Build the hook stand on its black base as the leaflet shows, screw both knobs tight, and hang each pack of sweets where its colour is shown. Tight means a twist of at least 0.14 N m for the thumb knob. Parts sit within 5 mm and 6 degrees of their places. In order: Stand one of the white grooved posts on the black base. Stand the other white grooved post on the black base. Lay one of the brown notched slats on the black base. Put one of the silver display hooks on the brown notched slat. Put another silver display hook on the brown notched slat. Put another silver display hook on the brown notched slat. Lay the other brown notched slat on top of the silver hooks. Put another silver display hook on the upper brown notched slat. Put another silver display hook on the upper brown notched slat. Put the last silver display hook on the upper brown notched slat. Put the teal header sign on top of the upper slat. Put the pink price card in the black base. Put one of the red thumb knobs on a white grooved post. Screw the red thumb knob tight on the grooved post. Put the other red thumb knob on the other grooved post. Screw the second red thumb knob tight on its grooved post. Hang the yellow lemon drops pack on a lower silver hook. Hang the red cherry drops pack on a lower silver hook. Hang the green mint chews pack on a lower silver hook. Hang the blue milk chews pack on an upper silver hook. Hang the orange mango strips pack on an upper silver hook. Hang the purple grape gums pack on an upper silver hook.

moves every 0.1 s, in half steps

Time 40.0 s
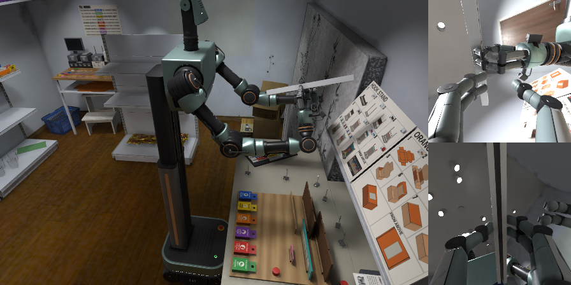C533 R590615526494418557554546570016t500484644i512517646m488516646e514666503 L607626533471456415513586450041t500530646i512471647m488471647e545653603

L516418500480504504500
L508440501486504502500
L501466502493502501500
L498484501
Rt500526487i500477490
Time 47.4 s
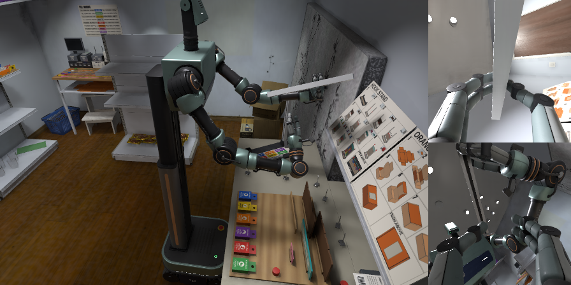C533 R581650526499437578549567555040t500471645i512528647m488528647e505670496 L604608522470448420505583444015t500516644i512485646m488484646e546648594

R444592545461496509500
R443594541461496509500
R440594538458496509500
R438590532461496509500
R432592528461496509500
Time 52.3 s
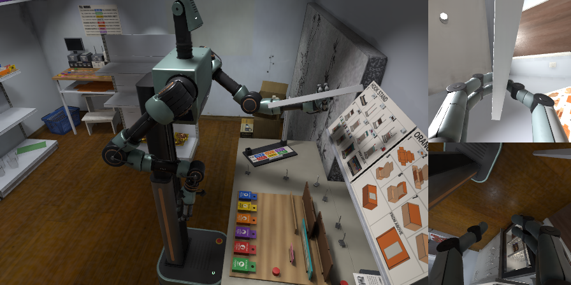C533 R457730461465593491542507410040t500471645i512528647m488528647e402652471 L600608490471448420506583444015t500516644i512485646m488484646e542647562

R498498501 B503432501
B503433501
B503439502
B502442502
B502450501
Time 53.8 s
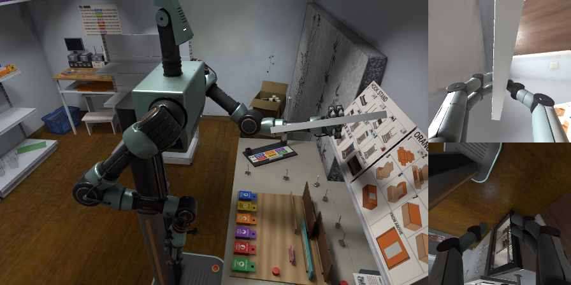C533 R452730413465593491543507410040t500471645i512528647m488528647e396652423 L595608444471448419506583444015t500516644i512485646m488484646e536647515

hold
hold
hold
L495514510506496492500
L495532512513494484500
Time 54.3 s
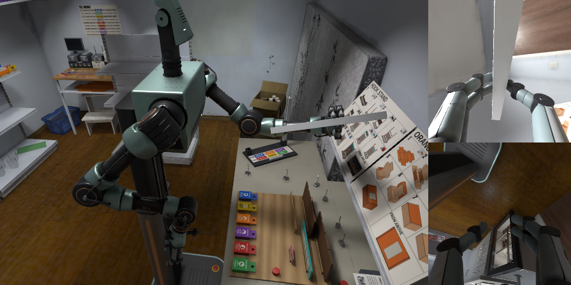C533 R452730413465593491543507410040t500471645i512528647m488528647e396652422 L595609444471450418508584446015t500516644i512485646m488484646e536647516

L497556521522490476500
L496574529531488469500
L498592538537488463500
L499600545540490461500
L503602550541490465500
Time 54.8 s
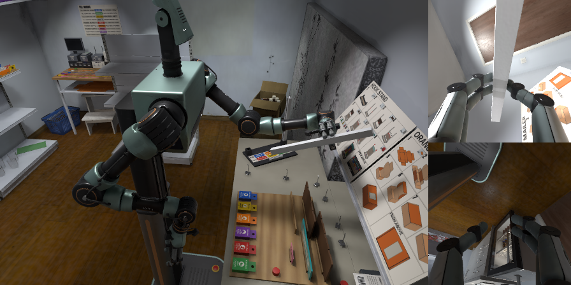C533 R452730413465593491543508410040t500471645i512528647m488528647e396652422 L595632451470484406538588473015t500516644i512485646m488484646e535652524

L504598551541492468500
L505598556544494471500
L505592559543496474500
L506592563542498478500
L507588567540498479500
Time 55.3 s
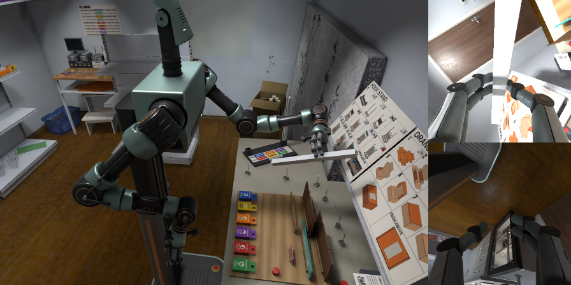C533 R452730413465593491543507410040t500471645i512528647m488528647e396652422 L597660466476528407561578508015t500516644i512485646m488484645e534657534

L505586574541500481500
L504582576541500484500
L503580581544500487500
L502576582542500488500
L500572587543500489500
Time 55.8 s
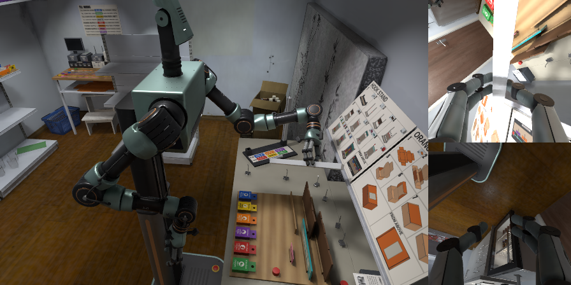C533 R452730413465593491543507410040t500471645i512528647m488528647e396652422 L599683488484563424572560535015t500516644i512484646m488484645e531660541

L497568589542502491500
L495564593542502494500t500474486i500521491m500523489
L492562596541502496500
L490556597543502498500
L487552600543502498500
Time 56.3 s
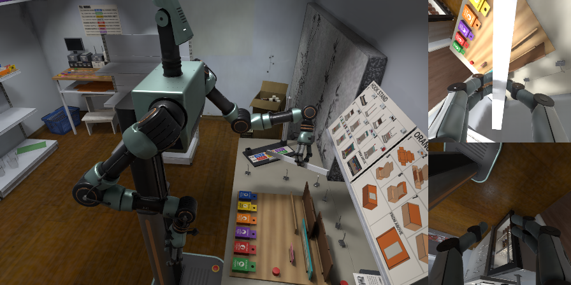C533 R452730413465593491543507410040t500471645i512528647m488528647e396652422 L599702513487587453576539552015t500516644i512484646m488484645e528662548

L483550601543502501500
L479546602541502502500
L477542603542502504500
L474538603544502505500
L471534605542504506500t500475487m500522490
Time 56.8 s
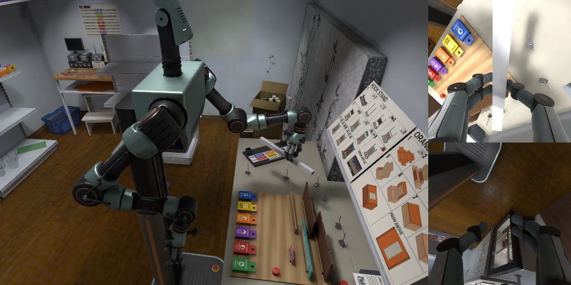C533 R452730413465593491543507410040t500471645i512528647m488528647e396652422 L594715542485598489577518562015t500516644i512484647m488484645e524665553

L467530606542504509500
L463526608543504511500
L460522604543504511500
L456518603544506512500
L450516605544506515500
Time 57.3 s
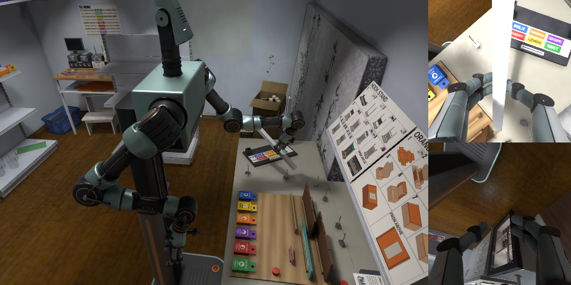C533 R452730413465593491543507410040t500471645i512528647m488528647e396652423 L584723571476593528578501562015t500516644i512484647m488484645e518667558

L448510599543506516500
L443508600544508518500
L440504600545510519500
L436500601546510524500
L432498596546512527500
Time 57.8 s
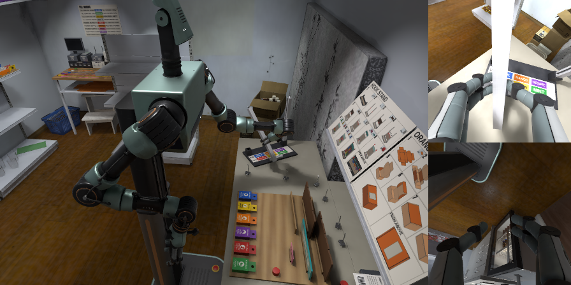C533 R452730413465593491543507410040t500471645i512528647m488528647e397652422 L570725599466570563583492555015t500516644i512484647m488484645e511670563

L431496592544514528500
L429494586544516531500
L432492578540516532500
L445492559530514527500
L458492540522512520500
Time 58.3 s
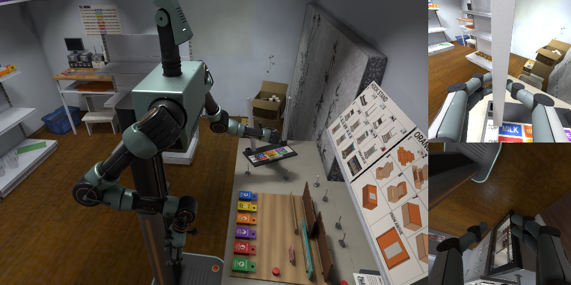C533 R452730413465593491543507410040t500471645i512528647m488528647e397652423 L553723621462534586591498541015t500516644i512484646m488484645e502673567

L476494521513508512500
L486496509
L497496500503500500500
L499498498t500475488i500521490m500521491
hold
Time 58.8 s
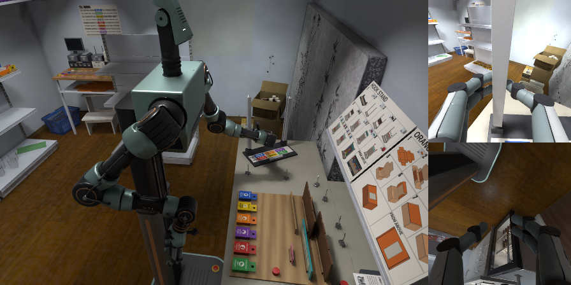C533 R452730413465593491543507410040t500471645i512528647m488528647e397652423 L550722625464526590593501537015t500516644i512484646m488484645e499673568

hold
hold
hold
L499496496
L500496494
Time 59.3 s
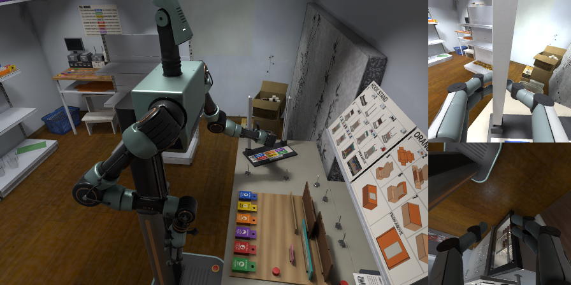C533 R452730413465593491543507410040t500471645i512528647m488528647e397652423 L550722625464526590593500537015t500516644i512484646m488484645e499673567

hold
L500496497
hold
hold
L499494496504496502500
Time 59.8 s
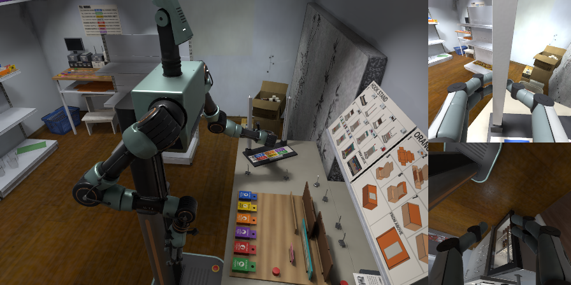C533 R452730413465593491543507410040t500471645i512528647m488528647e397652423 L550722624464526589593501537015t500516644i512484646m488484645e500673567

L501492492508492504500
L502494493508494504500
L500496494
hold
hold
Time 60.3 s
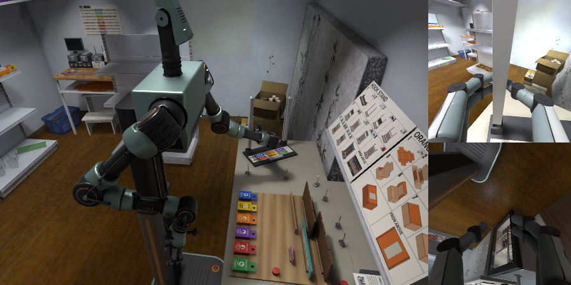C533 R452730413465593491543507410040t500471645i512528647m488528647e397652423 L551721623460521589591501541015t500516644i512484646m488484645e503673565

L497496500
hold
hold
L499500498
L497506500502500499500
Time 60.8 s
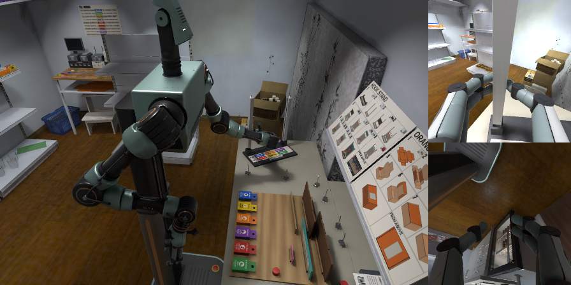C533 R452730413465593491543507410040t500471645i512528647m488528647e397652423 L551722623460521589591501541015t500516644i512484646m488484645e504673565

L496508498
L496508498
hold
hold
hold
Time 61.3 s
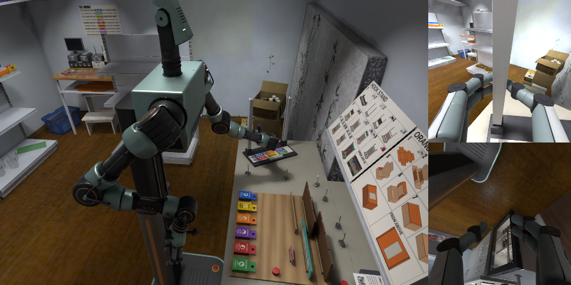C533 R452730413465593491543507410040t500471645i512528647m488528647e397652423 L550724623460521589591500541015t500516644i512484646m488484645e504673564

L500490497500498500500
L500482497499496498500
L500482500
hold
L499494498
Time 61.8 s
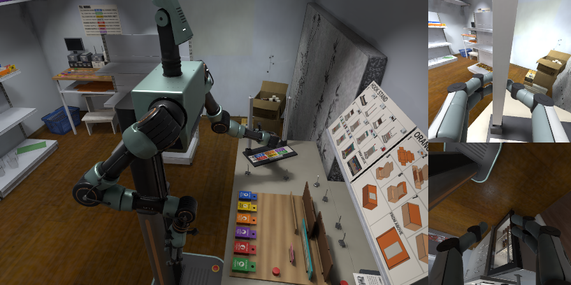C533 R452730413465593491543507410040t500471645i512528647m488528647e397652423 L550721623459522588591500542015t500516644i512484646m488484645e504673565

hold
L499496498
hold
hold
L499502498
L497506500500502500500
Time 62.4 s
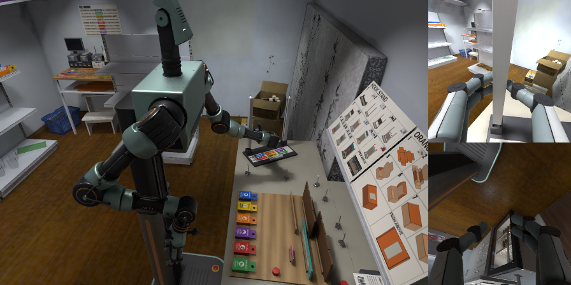C533 R452730413465593491543507410040t500471645i512528647m488528647e397652423 L551722623459522588591500542015t500516644i512484646m488484645e504673565

L499508498
L497508500
hold
hold
L497498497
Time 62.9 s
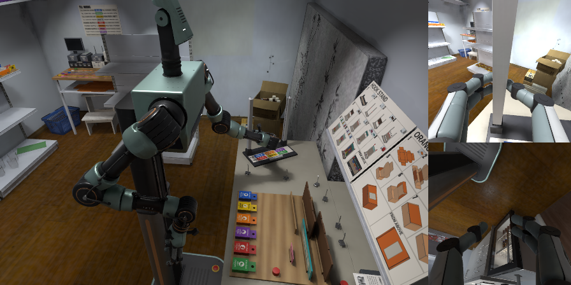C533 R452730413465593491543507410040t500471645i512528647m488528647e397652423 L550724623459522589591500542015t500516644i512484646m488484645e505672564

hold
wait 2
L499490498
L499482498500500503500
L499484498
L499490498
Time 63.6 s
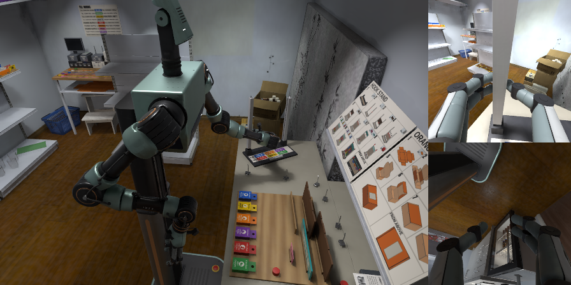C533 R452730413465593491543507410040t500471645i512528647m488528647e397652423 L550722623459522589591501542015t500516644i512484646m488484645e504673565

hold
L497496500502500499500
hold
L499496498
hold
L499500498
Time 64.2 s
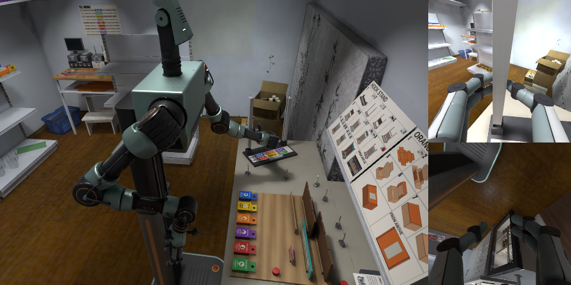C533 R452730413465593491543507410040t500471645i512528647m488528647e397652423 L550721623459521589591500542015t500516644i512484646m488484645e504673565

L499506498
L500508500
L500506500500500497500t500476488i500522489m500520491
hold
hold
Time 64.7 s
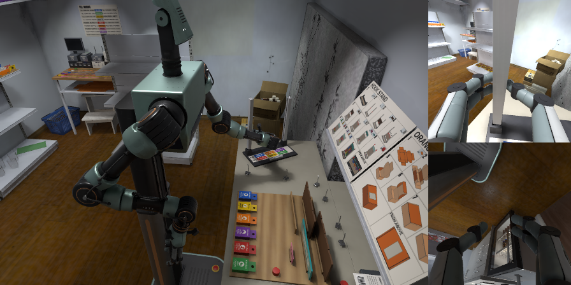C533 R452730413465593491543507410040t500471645i512528647m488528647e397652423 L551723623459522589591499542015t500516644i512485646m488484645e505672564

hold
L497484500t500475487m500521491
L498470501
L498452501
L497444500
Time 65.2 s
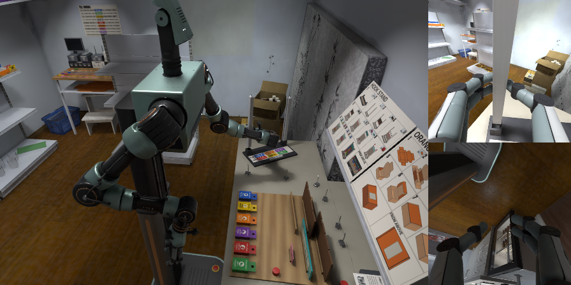C533 R452730413465593491543507410040t500471645i512528647m488528647e397652423 L551718623459522589591499542015t500516644i512485646m488484645e502673567

L496452498
L496464498
L499478498
hold
hold
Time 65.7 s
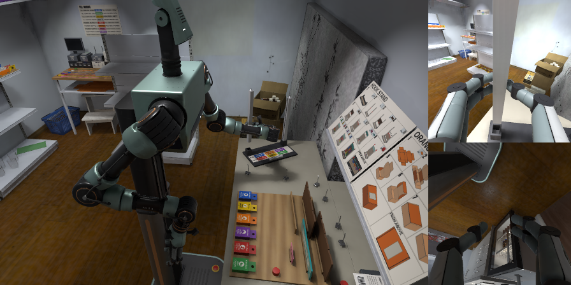C533 R452730413465593491543507410040t500471645i512528647m488528647e397652423 L550711623460522589591499542015t500516644i512485646m488484645e499673570

hold
B500504500
L496498498 B499516500
B499528500
B499533500
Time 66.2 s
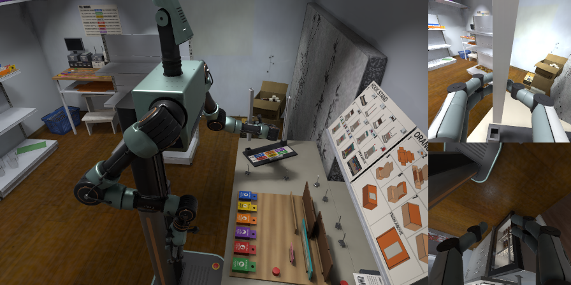C533 R452731417465593492543508410040t500471645i512528647m488528647e397652428 L551710627460521589591499542015t500516644i512485646m488484646e499673575

B499524500
hold
hold
hold
hold
